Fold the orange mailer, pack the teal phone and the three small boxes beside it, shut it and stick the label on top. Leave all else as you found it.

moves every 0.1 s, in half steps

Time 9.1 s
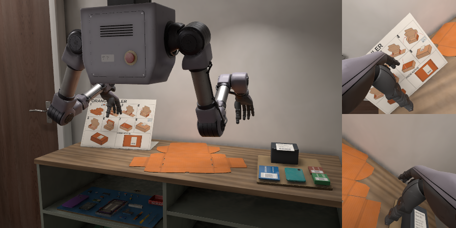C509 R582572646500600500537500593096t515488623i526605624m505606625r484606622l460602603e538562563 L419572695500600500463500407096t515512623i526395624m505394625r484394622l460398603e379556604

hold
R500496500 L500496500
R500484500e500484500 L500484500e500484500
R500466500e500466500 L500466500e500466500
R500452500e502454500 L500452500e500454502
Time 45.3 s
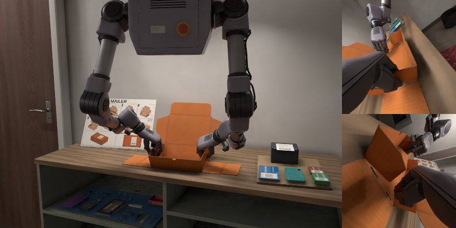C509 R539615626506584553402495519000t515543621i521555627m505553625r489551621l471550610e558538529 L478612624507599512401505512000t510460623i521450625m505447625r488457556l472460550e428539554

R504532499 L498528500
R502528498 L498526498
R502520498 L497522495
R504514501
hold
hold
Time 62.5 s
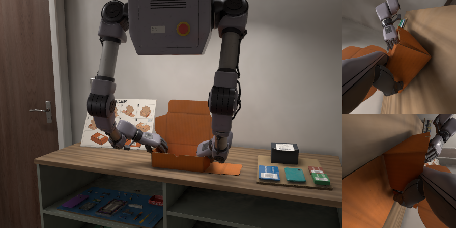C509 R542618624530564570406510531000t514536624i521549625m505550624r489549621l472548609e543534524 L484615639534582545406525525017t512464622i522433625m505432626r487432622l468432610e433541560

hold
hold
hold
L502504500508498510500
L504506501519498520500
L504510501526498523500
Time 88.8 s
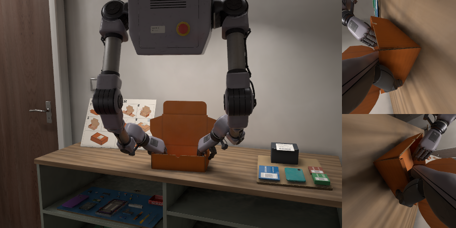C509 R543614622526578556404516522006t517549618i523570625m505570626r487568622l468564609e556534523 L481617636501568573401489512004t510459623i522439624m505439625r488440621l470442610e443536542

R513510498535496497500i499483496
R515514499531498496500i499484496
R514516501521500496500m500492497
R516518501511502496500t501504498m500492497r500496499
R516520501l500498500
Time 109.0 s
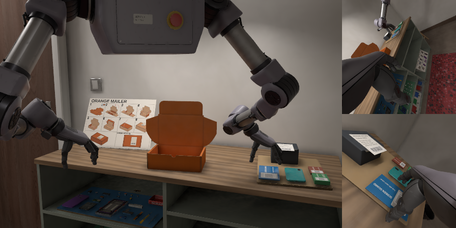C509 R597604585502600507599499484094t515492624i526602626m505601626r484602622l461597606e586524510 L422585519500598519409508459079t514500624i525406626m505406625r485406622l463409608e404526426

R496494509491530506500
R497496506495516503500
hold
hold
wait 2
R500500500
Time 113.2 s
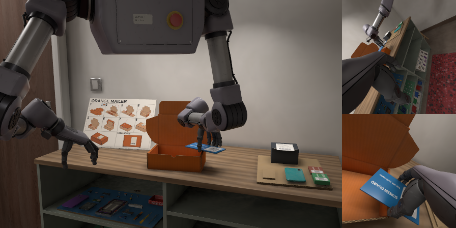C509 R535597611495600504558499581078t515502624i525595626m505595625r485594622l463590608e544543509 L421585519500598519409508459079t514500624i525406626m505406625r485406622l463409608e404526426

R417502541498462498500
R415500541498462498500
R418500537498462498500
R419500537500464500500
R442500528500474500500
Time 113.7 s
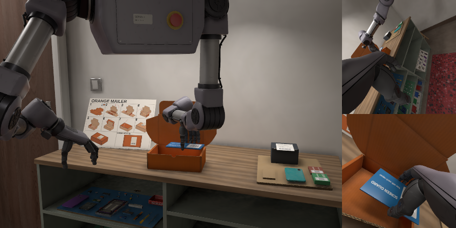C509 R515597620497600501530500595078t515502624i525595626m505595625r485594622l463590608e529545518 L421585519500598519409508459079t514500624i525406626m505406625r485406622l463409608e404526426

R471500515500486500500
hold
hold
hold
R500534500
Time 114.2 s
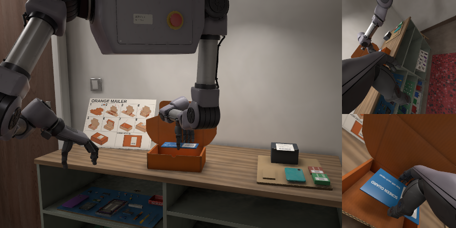C509 R509597623496600501521500598078t515502624i525595626m505595625r485594622l463590608e526545520 L422585519500598519409508459079t514500624i525406626m505406625r485406622l463409608e404526426

R500568500t499512500i500495500
R500586498
R500580500
R500560500
R500540500
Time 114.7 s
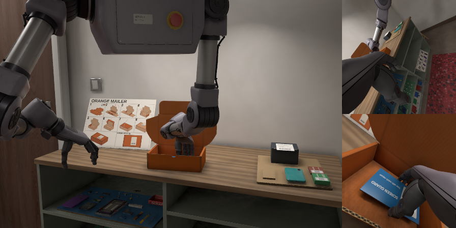C509 R509616623496600501521500598078t514502624i525595625m505595625r485595622l463590608e526545523 L422585519500598519409508459079t514500624i525406626m505406625r485406622l463409608e404526426

R500522498
R500508500t501509501i500497501m500497500l500499501
Rt500503500i500499500m500499500r500499500l500500501
Rt500499500i500501500m500501500r500501500
Rl500501500
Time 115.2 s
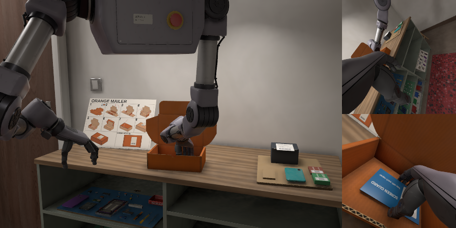C509 R509619623496600501521500598080t514501624i525595625m505595625r485595622l463589609e526545524 L422585519500598519409508459079t514500624i525406626m505406625r485406622l463409608e404526426

Ri500501500m500501500r500501500l499503499
Rt500499500i500501500m500502500r500502500
Rt500497500i500503500m500504500r500503500l499503499
Rt500492500i501506500m500508500r499506500l499506497
Ri500504500m500509500l498507497
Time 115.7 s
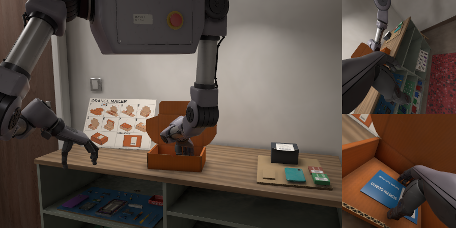C509 R509619623496600501521500598086t514498624i525599625m505598625r485598622l462592608e526545524 L422585519500598519409508459079t514500624i525406626m505406625r485406622l463409608e404526426

Rt501496500m500506500r500502500l499506497
Ri500499500m500499500
hold
Rm500496500
hold
hold
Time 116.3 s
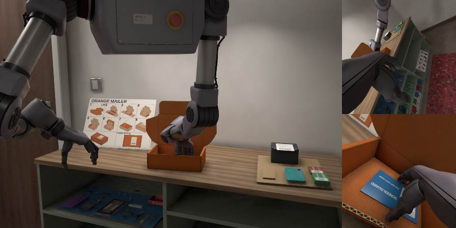C509 R509619623496600501521500598095t515492624i525601625m505602625r484601622l462596606e526545524 L422585519500598519409508459079t514500624i525406626m505406625r485406622l463409608e404526426

R500464500
R502426498
R514404492500506500500
R529408485502514502500t500502500i500498500m500498500r500499500l500499500
R554436476501524504500i500499500m500499500r500496500
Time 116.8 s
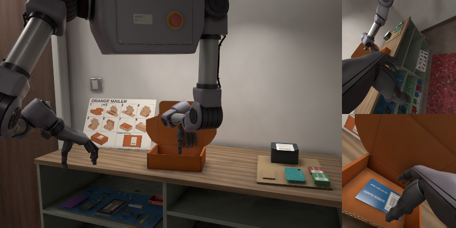C509 R513599621495600502528499596092t515493624i525600626m505600625r484601622l462594607e528545518 L421585519500598519409508459079t514500624i525406626m505406625r485406622l463409608e404526426

R574468465503532507500t500507501i500497500m500498500l500501500
R585490459503538507500t500502500i500499500r500499500
R585498459503538507500t500502500r500499500
R583500461505538507500t500505501i500497501m500498501
R583500461505538505500t500501500i500499500m500499500
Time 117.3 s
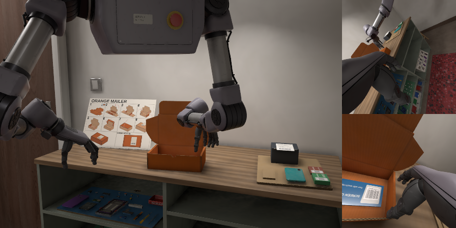C509 R535597610490599508559499581084t515499625i525597626m505598626r485597622l462596606e545543508 L422585519500598519409508459079t514500624i525406626m505406625r485406622l463409608e404526426

R585502461503538505500t500498500m500499500
R587502462501538504500t500497499
R591502460500538502500
R591504462498538502500
R594508465496540499500
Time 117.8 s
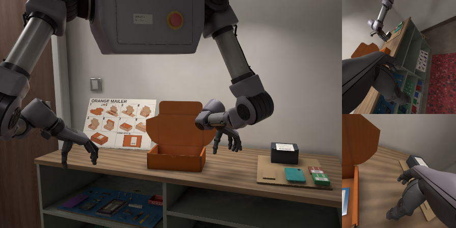C509 R559598600490599512583501555086t515497624i525597626m505598625r485597622l462596606e564536503 L421585519500598518409508459079t514500624i525406626m505406625r485406622l463409608e404526426

R598508466494540499500
R596508466494538499500
R599508464494538497500
R596508466494538497500
R598508466494538497500
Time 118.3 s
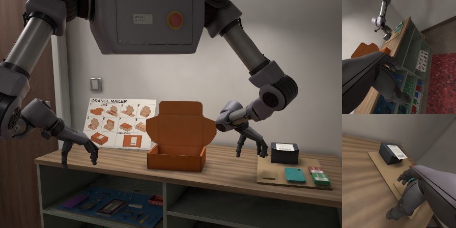C509 R585600591496599510597502523086t515497624i525597626m505598625r485597622l462596606e583525505 L421585519500598519409508459079t514500624i525406626m505406625r485406622l463409608e404526426

R598508468494538499500
R596508466492538498500
R596508466492538498500
R596508467494538497500
R594508467494538497500
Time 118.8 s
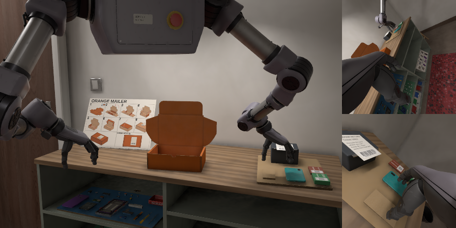C509 R611602581500600506599501487086t515497624i525597626m505598625r485597622l462596606e597512512 L422585519500598519409508459079t514500624i525406626m505406625r485406622l463409608e404526426

R585506470494534499500
R550502481496520499500
R520500494
R500502500
hold
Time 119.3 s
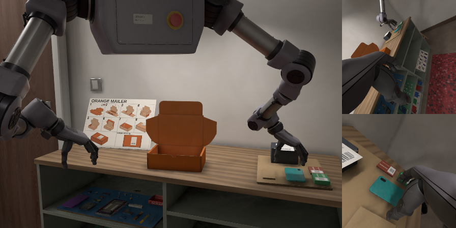C509 R620603578501600503597500474086t515497624i525597626m505598625r485597622l462596606e601507516 L421585519500598519409508459079t514500624i525406626m505406625r485406622l463409608e404526426

R502504500
R513520496
R522538492
R522546490500502500500
R516548493
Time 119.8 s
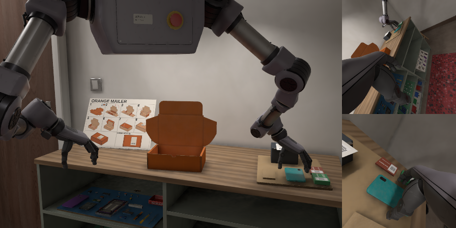C509 R624610577500600503597500474086t515497624i525597626m505598625r485597622l462596606e597513515 L422585519500598518409508459079t514500624i525406626m505406625r485406622l463409608e404526426

R507540497
R500530498t500503500i500499500m500499500r500498500
R500518500t500506500i500495500m500495500r500495500l501498501
Rt500509500i499492500m500492500r501492500l501495502
Rt500510500i499490500m500490500r501490500l502492503
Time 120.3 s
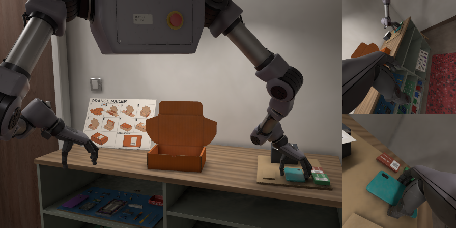C509 R625617576501600503596500474072t515504624i525591626m505591625r485591622l462592608e591519516 L422585519500598519409508459079t514500624i525406626m505406625r485406622l463409608e404526426

R500500500t500506500i499491500m500494500r500495500l502491502
Rt500501500i500501500m500499500r500500499l501493501
Rt500509500i500499500r500499500l501497500
Rt501518500i500495500m500498500r500498500
Rt501523499i499490500m500495500r500496500
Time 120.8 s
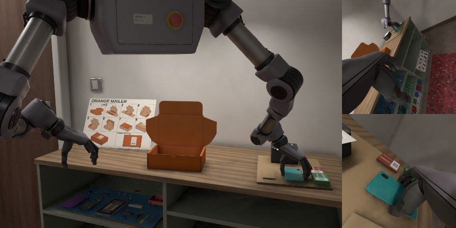C509 R625617576501600503596500474068t515507624i524589625m505590626r485589621l464584609e591519516 L422585519500598519409508459079t514500624i525406626m505406625r485406622l463409608e404526426

R500494500500498500500i499489500m500494499r500496500
R495468505500494500500i499488500m500493499
R484440511500488500500
R455438520502478500500
R424456526502470500500
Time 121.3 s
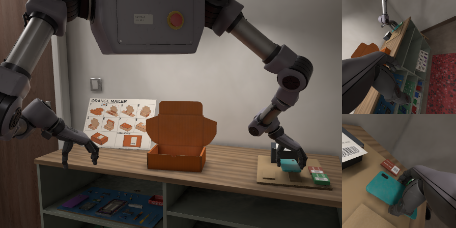C509 R618606579500600504599500486067t515507625i524589625m505589625r485589621l464584609e598512514 L422585519500598519409508459079t514500624i525406626m505406625r485406622l463409608e404526426

R403472530502466500500
R400482534504466501500
R400484534504466501500
R400486532504466501500
R400486534504466501500
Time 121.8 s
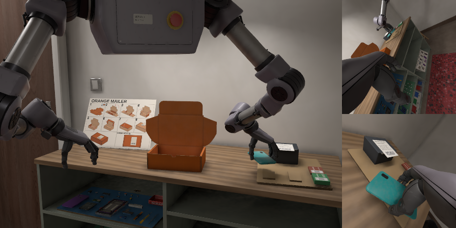C509 R592601588499600507599500517067t515507625i524589626m505589625r485589621l464584609e589520508 L421585519500598518409508459079t514500624i525406626m505406625r485406622l463409608e404526426

R402486532504466503500
R400484534504466503500
R400486534504466501500
R401488536502466500500
R401488536502464500500
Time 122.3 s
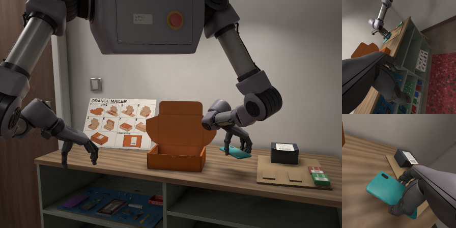C509 R565598597496600508588500547067t515507625i524589626m505589625r485589621l464584609e571533504 L421585519500598518409508459079t514500624i525406626m505406625r485406622l463409608e404526426

R407492537502462500500
R412496536500462500500
R417498539498464498500
R421498540498464498500
R421498538498464500500
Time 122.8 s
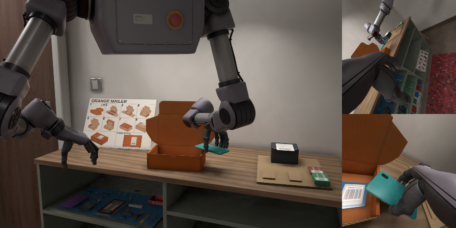C509 R542597607495600505567499574067t515507625i524589626m505589625r485589621l464584609e552541507 L421585519500598519409508459079t514500624i525406626m505406625r485406622l463409608e404526426

R424500536498464500500
R423500538500464498500
R421500538500464498500
R421498538498464498500
R426500537498464498500
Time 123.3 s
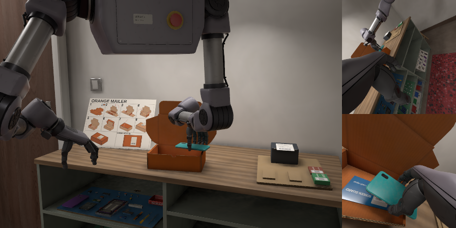C509 R521597618496600502539499592067t515507625i524589626m505589625r485589621l464584609e536545514 L422585519500598519409508459079t514500624i525406626m505406625r485406622l463409608e404526426

R425500539498466500500
R433500532498470500500
R459498521500480500500
R486498508
hold
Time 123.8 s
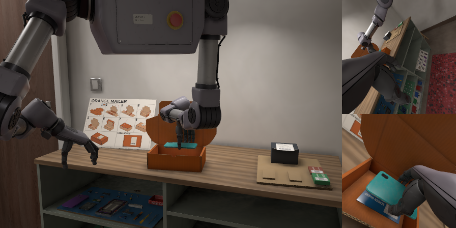C509 R510597623497600501521500598067t515507625i524589626m505589625r485589621l464584609e527545520 L422585519500598518409508459079t514500624i525406626m505406625r485406622l463409608e404526426

hold
R500534500
R500568498
R500582498
R500576500
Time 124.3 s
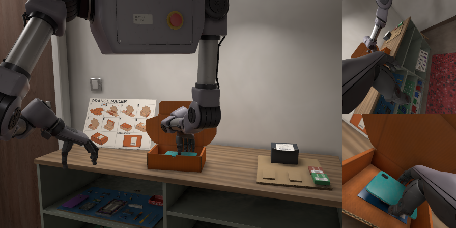C509 R510611623496600501521500598067t515507625i524589626m505589625r485589621l464584609e527545521 L422585519500598519409508459079t514500624i525406626m505406625r485406622l463409608e404526426

R502558500
R500540500
R500520500
R500508500t500516499i499491500m500495500r500497500
Rt500505500i500497500m500498500r500499500
Rt500499500i500501500m500501500r500501500
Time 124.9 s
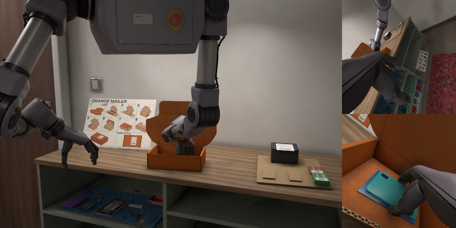C509 R510618623496600501521500598068t515506625i524589625m505589625r485589621l464584609e527545524 L422585519500598519409508459079t514500624i525406626m505406625r485406622l463409608e404526426

Rl500501500
Ri500501500m500501500r500501500l500502500
Rt500499500i500501500m500501500r500502500
Rt500497500i500503500m500504500r500503500
R500502500t500492500i501507500m500508500r499506500l499504499
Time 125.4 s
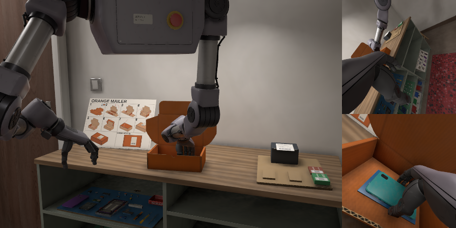C509 R510618623496600501521500598073t515504625i525592625m505592625r485592621l464586609e527545524 L422585519500598519409508459079t514500624i525406626m505406625r485406622l463409608e404526426

Rt500491500i501506500l499506498
Ri500502500m500502500
Rt500499500l499503499
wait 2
Rt500501500l500501500
hold
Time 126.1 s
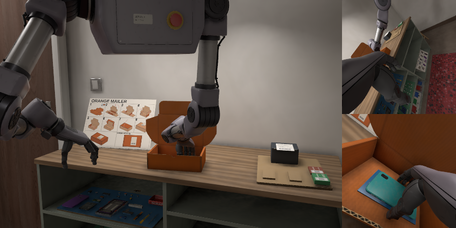C509 R510618623496600501521500598085t515497625i525596626m505597625r485596621l462594607e527545524 L422585519500598519409508459079t514500624i525406626m505406625r485406622l463409608e404526426

Rl500502499
hold
R500494500
R500464500
R502432498
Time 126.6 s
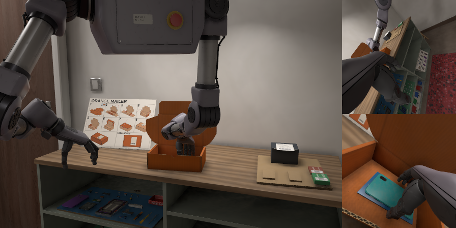C509 R510613623496600501521500598084t515497625i525596626m505597625r485596621l463592608e527545523 L422585519500598518409508459079t514500624i525406626m505406625r485406622l463409608e404526426

R511412494500506500500
R525412486500512502500t500501500i500499500m500498500r500497500l500499501
R547438476501522504500t500504500i500495500m500495500r501494500
R568468466503530507500m500495500
R577492462503536507500t500504500i500496500m500496500
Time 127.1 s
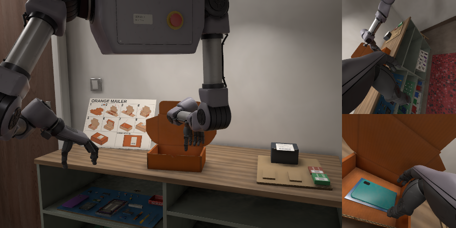C509 R521597617493600504539499592076t515501625i525592626m505592625r485591621l463590609e534545515 L422585519500598518409508459079t514500624i525406626m505406625r485406622l463409608e404526426

R579498460505538507500t500502500i500499500m500499500
R579500462505536505500t500508500i500496500m500497500
R579500462503536505500t500501500i500499500m500499500
R582500463503536505500t500503500i500498500m500498500
R584500465503536505500t500497500i500501500m500501500
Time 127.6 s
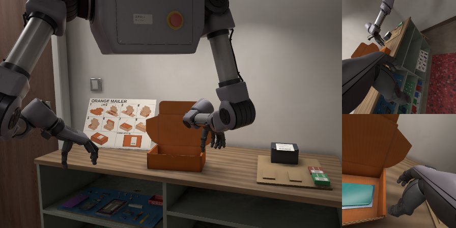C509 R540597608490599510565499576069t515505625i524589626m505590625r485591621l463590609e551541506 L421585519500598519409508459079t514500624i525406626m505406625r485406622l463409608e404526426

R592502467501536504500
R597504470501536504500m500501500
R603504475502534502500
R606506480500532500500
R603506485498530498500
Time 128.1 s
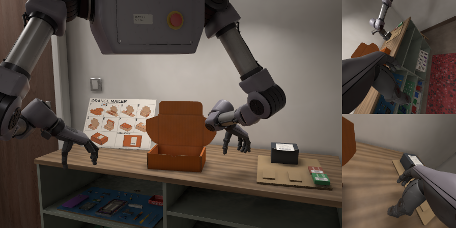C509 R566598601490598515585501552072t515503625i524590626m505591625r485591621l463590609e574531504 L422585519500598518409508459079t514500624i525406626m505406625r485406622l463409608e404526426

R607506486498532498500
R605506485498530500500
R607506484498530500500
R607506484498530498500
R603506485498530498500
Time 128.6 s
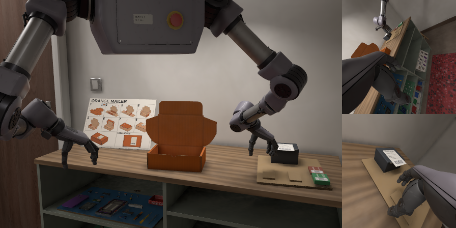C509 R598600596496599515597500523072t515503625i524590626m505591625r485591621l463590609e592518510 L422585519500598519409508459079t514500624i525406626m505406625r485406622l463409608e404526426

R603506485498530500500
R607506484498530500500
R607506484498530500500
R603506483498530498500
R605506485498530498500
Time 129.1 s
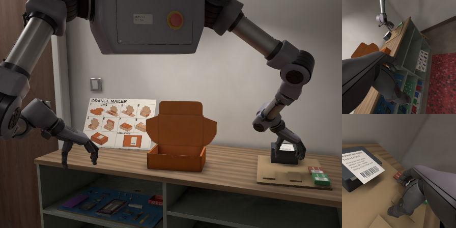C509 R626602592500599515600500495072t515503625i524590626m505591625r485591621l463590609e601507518 L422585519500598519409508459079t514500624i525406626m505406625r485406622l463409608e404526426

R603506485498530500500
R603506485498530500500
R590504487500526498500
R554504492500516498500
R519502496
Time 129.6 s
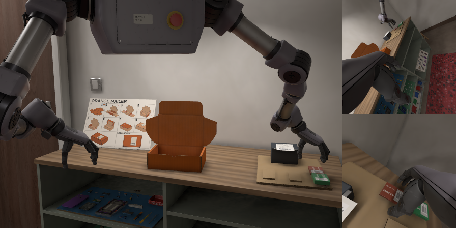C509 R648603589503599514597500474072t515503625i524590626m505591625r485591621l463590609e602507525 L422585519500598519409508459079t514500624i525406626m505406625r485406622l463409608e404526426

hold
R498500500
R502502500
R515518497500500500500
R526538491
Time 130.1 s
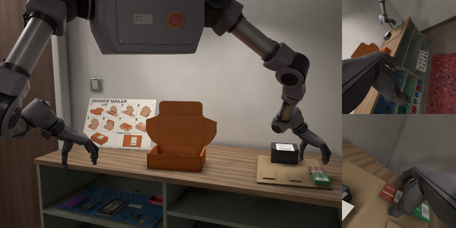C509 R650606588503599514597500474072t515503625i524590626m505591625r485591621l463590609e600509525 L422585519500598519409508459079t514500624i525406626m505406625r485406622l463409608e404526426

R524548490
R518550493
R509542498
R500530500i500499500m500498500r500498500l501495501
R498518500t500503500i500495500m500495500r501494500l502492501
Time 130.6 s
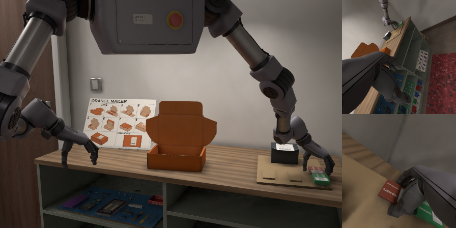C509 R653616587503599514597500475071t515503625i524589626m505589625r485589621l464587609e590520531 L422585519500598519409508459079t514500624i525406626m505406625r485406622l463409608e404526426

R500508500t500507500i499492500m500491500r501491500l502490500
Rt500510500i499490500m500490500r501490500l501494500
Rt500510500i499490500m500501500r500495500l501496500
Rt500509500i500495500m500504500r500495500l501497500
Rt500500499i500499500m500499500r500495500l501497500
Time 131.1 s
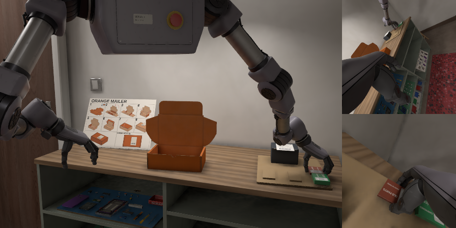C509 R653617587503599514597500475056t515512625i523580626m505585625r486579621l466577609e588521532 L422585519500598519409508459079t514500624i525406626m505406625r485406622l463409608e404526426

Rt500504500i500498500m500494500r500499500
Rt501509499i500495499m500493499r500499500
R500494500t500511499
R493464505500494500500t500512499i499493499m500496500l500499500
R480436508500488500500m500496500l501497500
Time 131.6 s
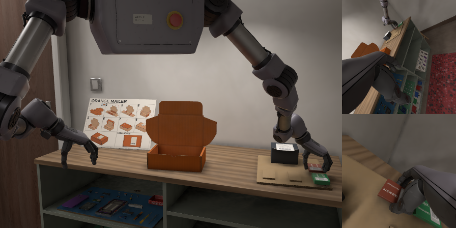C509 R651612588504599514597500477052t515513624i523579625m505579625r486579622l466575609e592518529 L421585519500598519409508459079t514500624i525406626m505406625r485406622l463409608e404526426

R445442510500480500500
R408462511500474502500
R386480511500472502500t501512499
R386486513500472502500
R385490515502474502500
